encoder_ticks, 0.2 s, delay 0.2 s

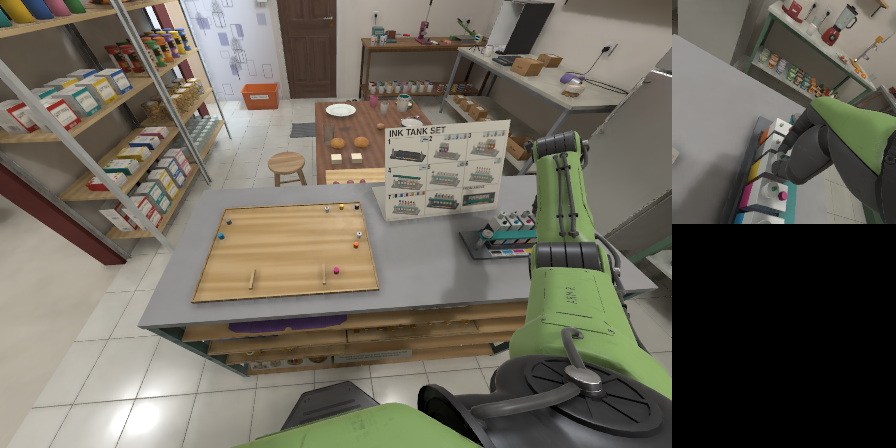R joints 45 53 55 -99 70, 449 -696 126, 0 -1 -100, -31 -95 1, 4, tips 15 33 124, 16 58 125, 6 45 63, -10 43 56. Torso joints 691. Base. Camera 127 -17 584, 65 -14 -75, -21 -98 0
2554,2651,2675,925,2841,4,15,33,124,16,58,125,6,45,63,-10,43,56,691,0,0,2048

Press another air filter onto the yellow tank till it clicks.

2552,2650,2674,928,2844,0,16,44,121,18,48,122,6,45,64,-10,43,56,691,0,0,2048
